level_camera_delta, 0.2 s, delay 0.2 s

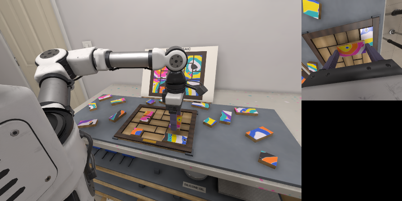R 66 315 422, 0 100 -1, -32 -1 -95, 80. Base. Camera 389, -4 47 88, 100 9 0

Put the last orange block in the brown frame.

R400502573500502500490 B500500500
